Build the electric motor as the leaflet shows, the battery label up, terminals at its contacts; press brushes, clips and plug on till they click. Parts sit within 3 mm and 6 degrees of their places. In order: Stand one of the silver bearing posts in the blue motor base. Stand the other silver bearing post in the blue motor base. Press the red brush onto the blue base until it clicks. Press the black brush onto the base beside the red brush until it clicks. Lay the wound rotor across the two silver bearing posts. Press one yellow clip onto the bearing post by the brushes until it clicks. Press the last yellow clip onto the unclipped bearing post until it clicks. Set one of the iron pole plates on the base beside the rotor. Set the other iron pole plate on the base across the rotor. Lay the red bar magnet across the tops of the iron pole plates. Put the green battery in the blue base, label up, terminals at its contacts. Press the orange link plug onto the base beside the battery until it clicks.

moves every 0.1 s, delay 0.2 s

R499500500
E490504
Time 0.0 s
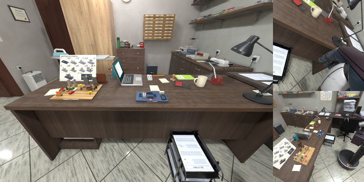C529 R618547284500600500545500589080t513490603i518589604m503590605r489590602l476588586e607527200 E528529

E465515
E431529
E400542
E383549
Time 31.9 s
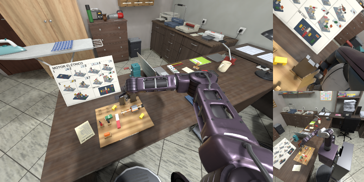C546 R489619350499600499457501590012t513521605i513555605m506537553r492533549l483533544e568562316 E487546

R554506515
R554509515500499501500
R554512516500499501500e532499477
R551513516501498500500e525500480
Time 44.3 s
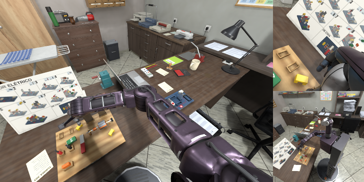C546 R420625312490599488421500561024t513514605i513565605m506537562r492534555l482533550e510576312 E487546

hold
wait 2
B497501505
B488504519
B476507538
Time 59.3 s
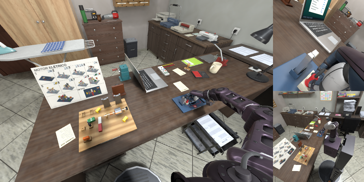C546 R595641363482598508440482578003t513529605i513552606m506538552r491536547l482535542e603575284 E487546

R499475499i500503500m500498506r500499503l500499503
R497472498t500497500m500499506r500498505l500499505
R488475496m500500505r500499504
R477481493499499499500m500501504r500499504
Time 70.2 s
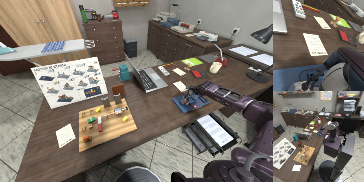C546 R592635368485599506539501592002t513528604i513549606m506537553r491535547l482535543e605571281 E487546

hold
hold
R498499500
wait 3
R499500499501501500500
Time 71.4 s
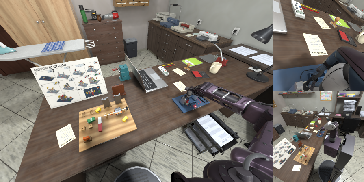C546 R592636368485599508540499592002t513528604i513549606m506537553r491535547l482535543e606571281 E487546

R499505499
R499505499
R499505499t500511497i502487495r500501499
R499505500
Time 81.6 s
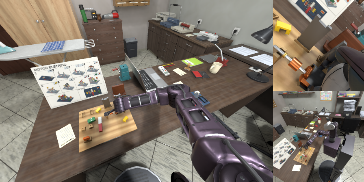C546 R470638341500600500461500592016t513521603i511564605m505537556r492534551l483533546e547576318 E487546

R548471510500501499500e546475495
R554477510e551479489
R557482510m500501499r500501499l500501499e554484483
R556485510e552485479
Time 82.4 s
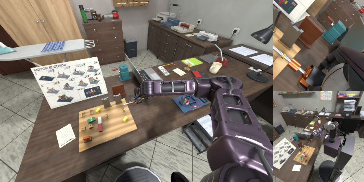C546 R508621349501600500461500592017t513521603i512564605m505538553r492534548l482534543e583562307 E487546

R559493511
R559494511
R558496511
R557497511
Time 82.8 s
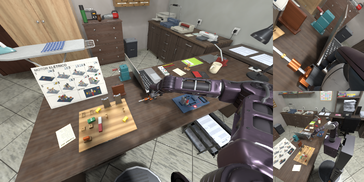C546 R532618354500600500462500592017t513521603i512564605m505538553r491535547l482535542e598560295 E487546

R557498511500501499500
R558498512
R558499511
R558500511
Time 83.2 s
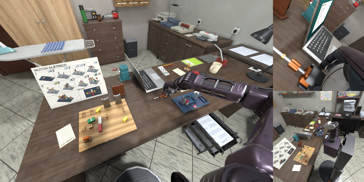C546 R555618359501600500463500593017t513521603i512564605m505538553r491535547l482535542e605559285 E487546

R558502511
R558504511500501500500
R556506511e500499502
R554508511
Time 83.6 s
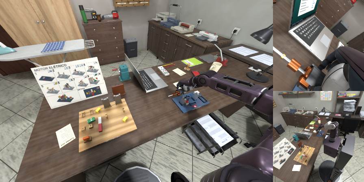C546 R579619364500600500463500593017t513521603i512564605m505538553r491535547l482535542e607559281 E487546

R547509510
R537514506
R521516503
R509517501
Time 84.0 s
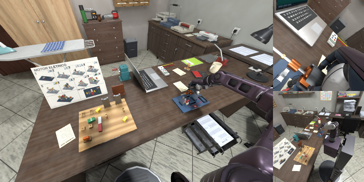C546 R600623369500600500464500593017t513521603i512564605m505538553r491535547l482535542e605561285 E487546

R501513500
R499505499
hold
hold
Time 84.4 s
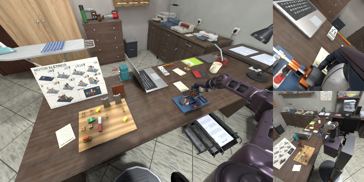C546 R604629370500600500464500593017t513521603i512564605m505538553r491535547l482535542e603564287 E487546

hold
Rt503520495r500501499
R498497499
hold
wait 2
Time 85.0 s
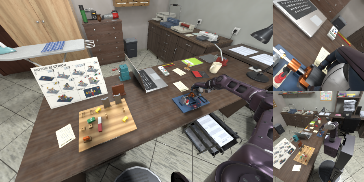C546 R604629370500600500464500593017t513521603i512564605m505538553r491536547l482535542e603563287 E487546

R498499499
R498501500
R498503500500500501500
R498504501
R499505500
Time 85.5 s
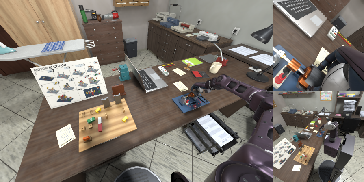C546 R603630370500600500464500593017t513521603i512563605m505538553r491536547l482535542e603564287 E487546

R498504500
R499504499
R499504499
R499504499
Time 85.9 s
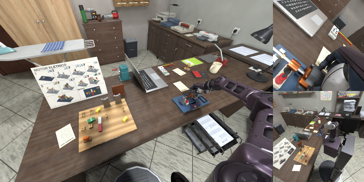C546 R603632370499600500464500593017t513521603i512563605m505538553r491536547l482535542e602565288 E487546

R498504499
R499503498
R499501498
R499498500
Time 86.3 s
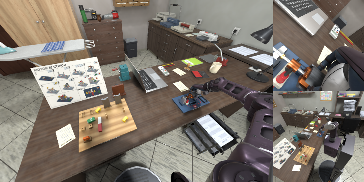C546 R603634371499600500464500593017t513520603i512563605m505538553r491536547l482535542e601566289 E487546

hold
hold
hold
hold
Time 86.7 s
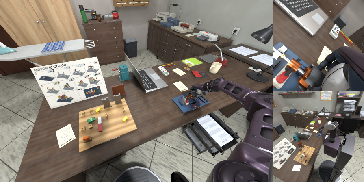C546 R603634371499600500464500593017t513520603i512563605m505538553r491536547l482535542e601566289 E487546

hold
R499499498t502514497i502479494
Rt500503499i500495499
Rt500498500i500502500
Rt500496500i501503500
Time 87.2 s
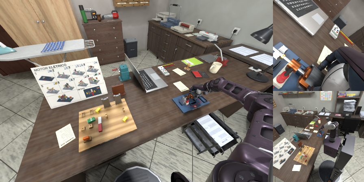C546 R603634370499600500464500593017t513520603i512564605m505538553r491536547l482535542e601566289 E487546

Rt500492501i501506500m500500501r500500501l500500501
Rt500480502i501514500m500499504r500499503l501498502
Rt500477501i500510500m500498506r500497504l500498504
Rt500474501m500499506r500498505l500499503
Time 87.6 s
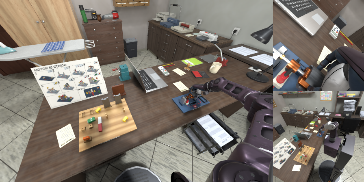C546 R603634371499600500464500593023t513518603i513571605m505537554r491536548l482535543e601566289 E487546

Rt500474499m500500505r500499503l500499505
Rt500473498m500501504r500500502
R501504496t500472496r500500502
Rt500470495
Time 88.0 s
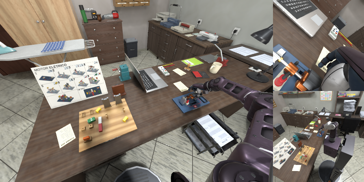C546 R603633371499600501464499593031t513512605i512577605m505536561r491534552l482533548e602566289 E487546

R501502495t499469494r500500502l501500501
R502493494t500468494r500500502
R502484493t500468493
R500477493499499500500
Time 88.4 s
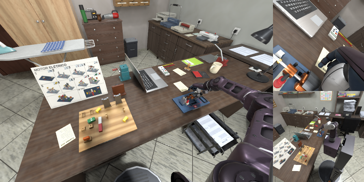C546 R603632371499600501464499593035t513509605i512577605m505537562r491534554l482532550e602566288 E487546

R492476495500497500500t500504500
R479483494500493500500t500518505
R467490491500489500500t500520505
R459494487500484500500t500513502
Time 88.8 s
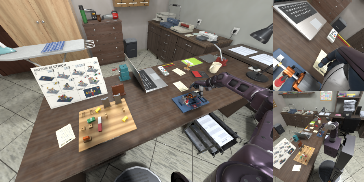C546 R600624369500600500460500591055t513489602i512577605m505537562r491534555l482532550e604562286 E487546

R456496485500481500500
R457499485500480500500
R458500487499479501500
R461500488499479501500
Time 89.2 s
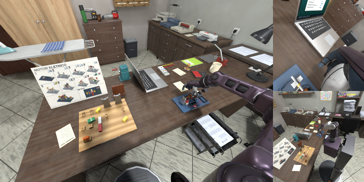C546 R584623364500600500439500579042t513502604i512577605m505537562r491534555l482532550e606561283 E487546

R463500488500480500500e496500508
R465501488500480500500e495499508
R465501489500479500500
R466502489499479500500
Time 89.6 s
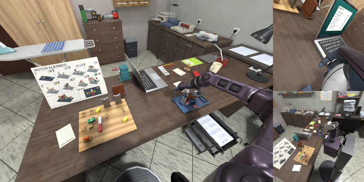C546 R569623359500600500419500559042t513502604i512577605m505537562r491534555l482532550e604561286 E487546

R467501489500480500500
R468501489500480501500
R469501490500480501500
R469502490500479500500
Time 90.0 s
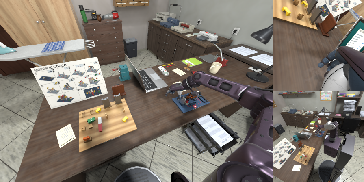C546 R556624355500600500406500534042t513502604i512577605m505537562r491534555l482532550e601563290 E487546

R469501490500479500500
R469502490500480500500e487501515
R469502490500480500500
R470502490500480500500
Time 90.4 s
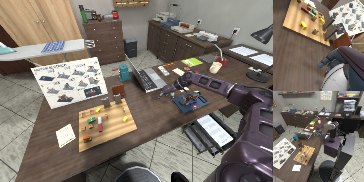C546 R544625351500600500400500505042t513502604i512577605m505537562r491534555l482532550e596564296 E487546

R470501490499480500500
R469502489499479500500
R469502490500479500500
R469503490500480500500
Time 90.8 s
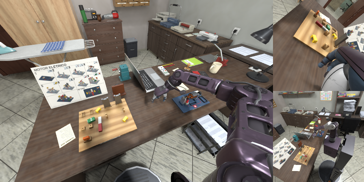C546 R532626347500600499403500477042t513502604i512577605m505537562r491534555l482532550e589565302 E487546

R469503490500480500500
R468503489500480500500e475501517
R467503489500480500500
R467503489500480500500
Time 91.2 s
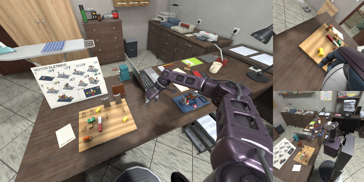C546 R522627344500600499412500453042t513502604i512577605m505537562r491534555l482532550e583567307 E487546

R465504488500479500500e469500515
R464504487501479500500e466493516
R463504487501480500500e462491516
R461505487500480500500e458495514
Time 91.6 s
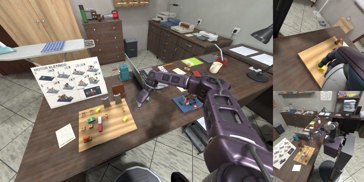C546 R508628339500600499428500431042t513502604i512577605m505537562r491534555l482532550e571567314 E487546

R459506487500480500500e454497512
R457508486500481500500e449495510
R457509486500482500500e449499506
R465511488500486500500e460505501
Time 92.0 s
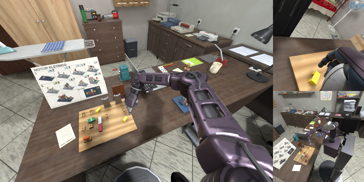C546 R491632333500600500453500412042t513502604i512577605m505537562r491534555l482532550e549564320 E487546

R476514490500491500500e471510499
R488516495501496500500
R496514498
R499509499
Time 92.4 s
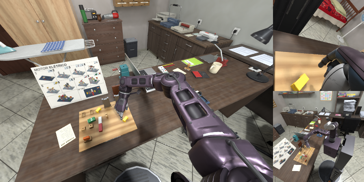C546 R480637330501600500467500406042t513502604i512577605m505537562r491534555l482532550e536568320 E487546

hold
hold
hold
hold
R500500499
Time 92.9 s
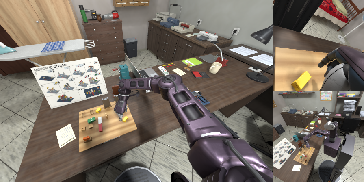C546 R480640330500600500466500406042t513502604i512577605m505537562r491534555l482532550e535569320 E487546

R501500499
hold
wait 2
R500500498500502500500t500505500i500495500
R501499498500505500500
